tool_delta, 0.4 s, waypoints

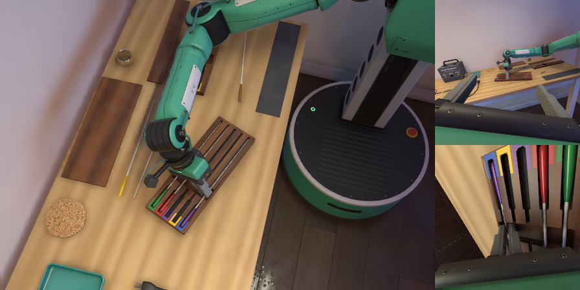R 0 1111 422, 43 85 -31, -70 53 49, 6. L 509 825 232, -91 7 41, 41 33 85, 110. Camera 1132, 3 90 44, 100 -3 0

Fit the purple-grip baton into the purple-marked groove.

R500503501499500500494 L500500500
